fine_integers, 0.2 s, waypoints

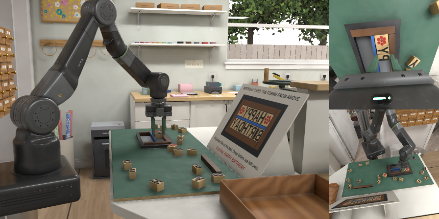R 566 122 45, 0 0 -100, 95 -30 0, 33. Camera -27 -1054 355, 46 87 -16, 88 -47 0
56638,12213,4517,-25296,-18595,15,3311

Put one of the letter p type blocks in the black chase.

56722,12277,4244,-25302,-18602,11,4811
